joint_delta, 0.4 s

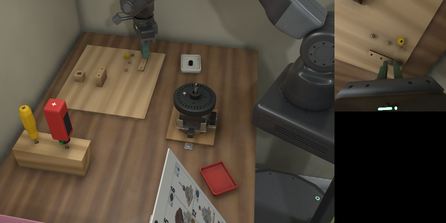R joints -12 59 76 0 45 -43, 625 51 841, 0 0 -100, 81 -58 0, 15. Torso joints 508. Camera -86 896 1633, 42 -58 -70, -81 -59 1

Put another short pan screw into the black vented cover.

R500504500500497500492
